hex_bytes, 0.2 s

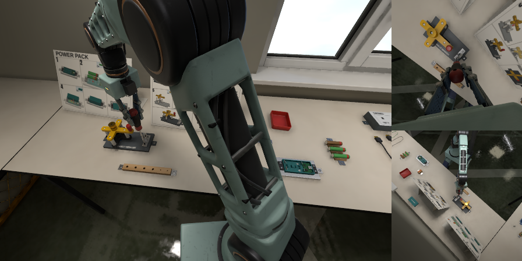R -228 438 440, -1 100 -1, 62 1 78, 30. Base. Camera 1427, 0 76 65, 100 0 0

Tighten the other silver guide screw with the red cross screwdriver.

7FC8028007FE7FA818FD2800800800
